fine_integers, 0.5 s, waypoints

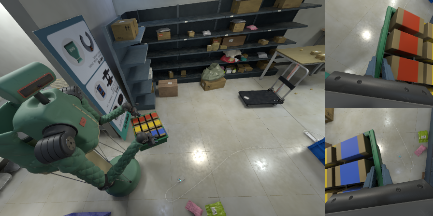R 595 -182 961, 49 12 -86, -2 -99 -15, 17. L 540 176 962, 48 -12 -87, 1 -99 14, 17. Base. Camera 540 -713 1937, 20 66 -72, 92 -37 -9
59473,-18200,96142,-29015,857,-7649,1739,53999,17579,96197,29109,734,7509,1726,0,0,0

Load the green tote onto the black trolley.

59173,-17096,96899,-28583,659,-7627,44,53884,16606,96880,28674,740,7662,0,6703,-2687,-29
